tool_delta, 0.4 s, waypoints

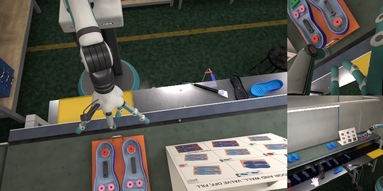R -108 628 207, 6 93 -36, -13 37 92, 34, tips 0 -25 147, 112 -36 130, 15 20 147, -15 20 147, -113 -37 129. Base. Camera 1035, 0 90 43, 100 0 0

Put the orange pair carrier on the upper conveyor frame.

R500557476499500500499t500500500i502499499m500500500r501499500l499500499 B500500500
